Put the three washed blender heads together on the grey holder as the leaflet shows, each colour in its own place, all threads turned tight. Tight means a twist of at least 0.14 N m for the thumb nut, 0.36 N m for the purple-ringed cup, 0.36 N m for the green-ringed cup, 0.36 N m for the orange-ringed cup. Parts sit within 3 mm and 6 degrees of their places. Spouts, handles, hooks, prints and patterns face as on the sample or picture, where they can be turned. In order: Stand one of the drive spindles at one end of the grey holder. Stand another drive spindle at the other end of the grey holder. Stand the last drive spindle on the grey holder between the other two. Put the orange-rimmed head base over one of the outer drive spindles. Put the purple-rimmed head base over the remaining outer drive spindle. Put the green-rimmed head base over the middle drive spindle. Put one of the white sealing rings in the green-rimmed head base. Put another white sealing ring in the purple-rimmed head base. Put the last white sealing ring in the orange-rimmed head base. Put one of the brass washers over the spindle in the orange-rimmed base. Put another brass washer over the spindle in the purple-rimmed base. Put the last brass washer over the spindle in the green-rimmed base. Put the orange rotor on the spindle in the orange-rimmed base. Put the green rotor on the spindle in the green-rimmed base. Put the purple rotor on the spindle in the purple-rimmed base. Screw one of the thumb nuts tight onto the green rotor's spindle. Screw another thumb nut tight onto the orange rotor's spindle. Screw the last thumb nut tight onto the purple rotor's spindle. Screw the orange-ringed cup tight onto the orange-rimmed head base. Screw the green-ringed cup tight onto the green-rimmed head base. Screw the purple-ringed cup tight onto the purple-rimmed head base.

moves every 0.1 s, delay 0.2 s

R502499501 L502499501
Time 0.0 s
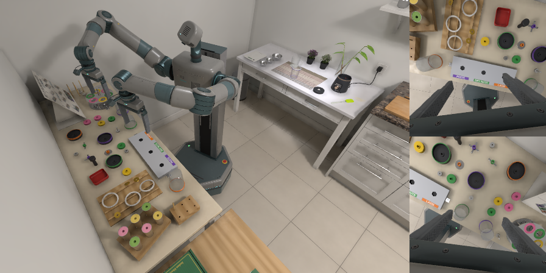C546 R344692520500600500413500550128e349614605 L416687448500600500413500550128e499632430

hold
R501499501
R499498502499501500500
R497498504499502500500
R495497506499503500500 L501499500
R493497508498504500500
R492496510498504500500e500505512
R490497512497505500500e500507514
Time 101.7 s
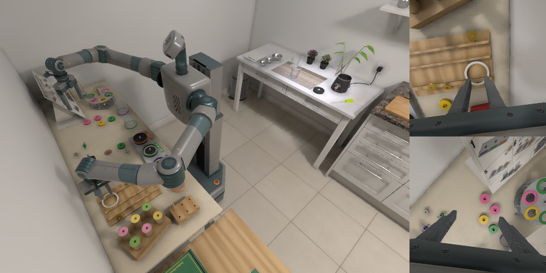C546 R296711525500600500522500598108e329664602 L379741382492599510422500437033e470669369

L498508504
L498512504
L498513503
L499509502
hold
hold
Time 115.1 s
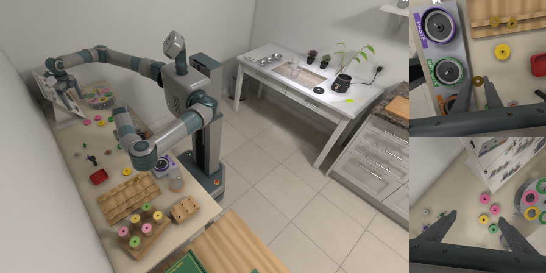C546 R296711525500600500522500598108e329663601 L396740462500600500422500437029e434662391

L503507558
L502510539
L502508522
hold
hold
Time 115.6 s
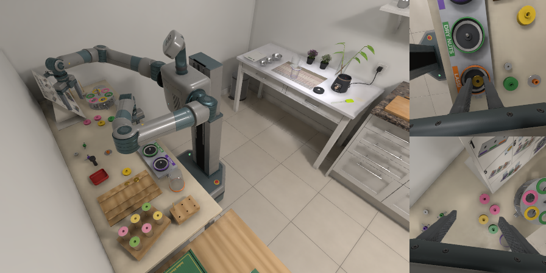C546 R295711526500600500522500598108e329663601 L396742488500600500422500437029e419664407

hold
hold
hold
L502505499
L502510499
L502512499
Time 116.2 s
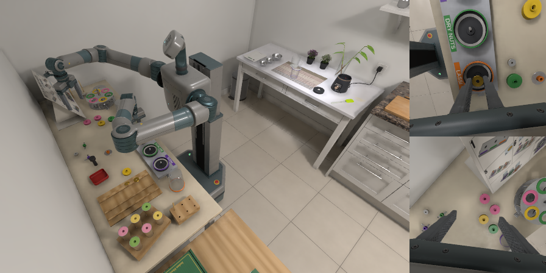C546 R296711526500600500522500598108e329663601 L397743489500600500422500437029e418665408

L501512499
L501512500
L501513500
L501514500
L501514500
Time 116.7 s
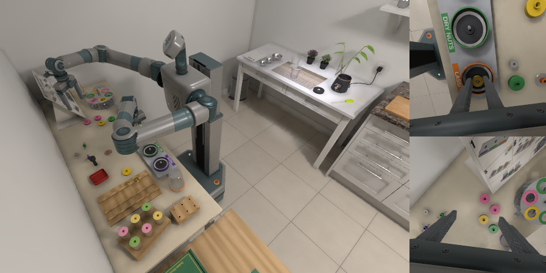C546 R296711525500600500522500598108e329663601 L397748489500600500422500437029e418668408

L502510500
hold
hold
hold
L501500500500500500510
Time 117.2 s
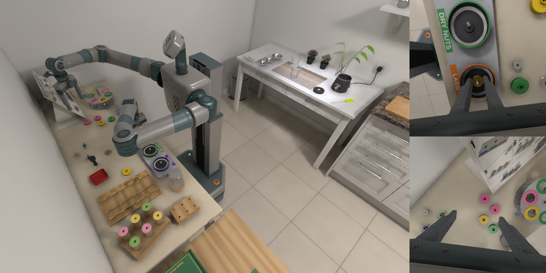C546 R296711525500600500522500598108e329663601 L397752489500600500422500437029e418671408

L501500500500500500506
hold
hold
R503499499 L502498500
R508500493500499500500 L502490500
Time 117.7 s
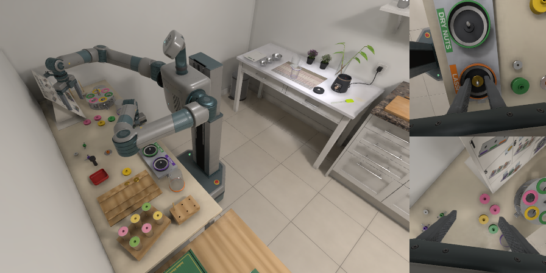C546 R296711526500600500522500598108e329663601 L397752489500600500422500437035e418671408

R515501486500498500500 L502479499
R527504473500496500500 L501461498e504471498
R539506462500494500500 L503447492
R550509450500492500500 L511447472
R558510443500491500500 L519456449
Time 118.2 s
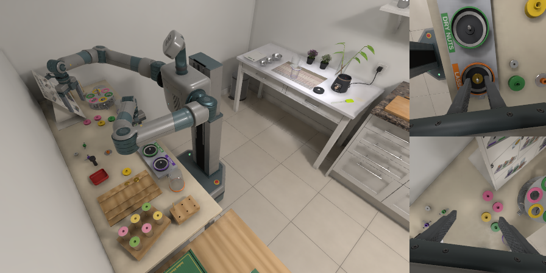C546 R304713517500600500517500599108e328663598 L397740488500600500422500437035e419664407

R562511438500490500500 L526468429
R564511436500490500500e489498446 L529476419
R564512436500489500500 L530481416
R564512437500490499500 L530483416e582496445
R564513438499490499500 L530483416
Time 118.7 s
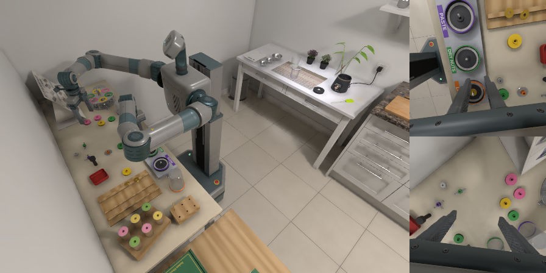C546 R326717494499600500505500600108e323663578 L405729462499600501422500437035e442657386

R564514437499490499460 L531483415
R564515437499489500460 L531484414
R564517437500489500460 L531484414
R563519437500490500468e513507421 L531485414e585506479
R562521438499490499500 L531486414e581505486
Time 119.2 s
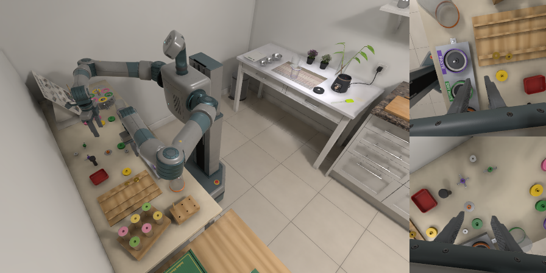C546 R351724469499600500490499600059e323664549 L417723428499600501422500437035e478657368

R562522439499490499500 L531487415
R562523440499490500500 L531488415
R562523440499490500500 L530491415
R561524439499490500500 L530494414
R561524439499490500500 L530497414e545509503
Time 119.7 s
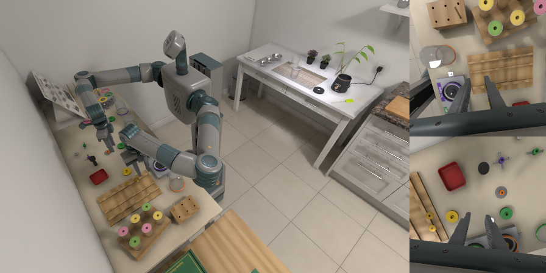C546 R375733444500600501477499597037e333668517 L429718394499600501422500437035e509660364

R560524440499490500500 L530499414e537506504
R556522445499491500500 L529501414
R550519452499492500500 L529502415
R538514462499494500500 L527503421
R528510473499495500500 L524503429
